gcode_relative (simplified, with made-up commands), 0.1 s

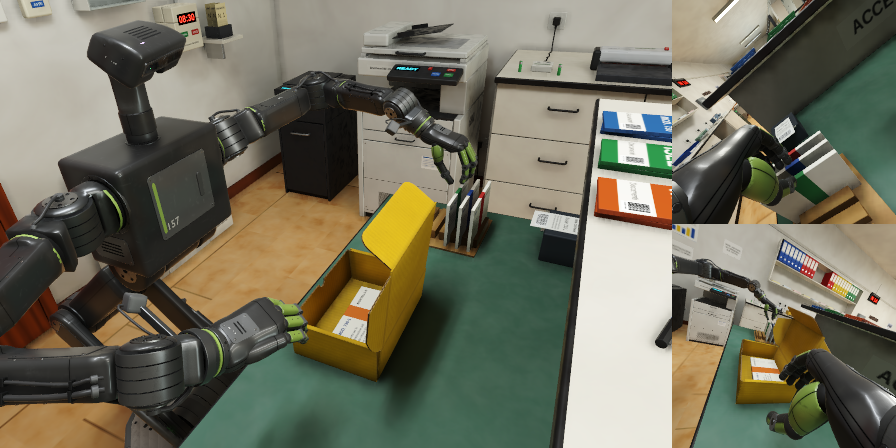R 461 -234 957, -11 51 -85, 44 79 42, 47, tips 15 16 124, 21 78 126, 4 78 125, -13 78 122, -27 81 109. L 581 396 953, 29 -2 -96, -95 7 -29, 16, tips 15 -31 124, 21 -62 125, 4 -63 125, -12 -63 121, -27 -65 109. Base. Camera 798 -637 1460, -40 75 -52, 89 44 -5

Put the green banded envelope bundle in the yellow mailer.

T1 G91 G1 X0.0 Y0.0 Z0.0 A0.0 B0.0 C0.0 S47.7
T2 G91 G1 X-0.2 Y0.5 Z-2.6 A0.0 B0.0 C0.0 S16.5
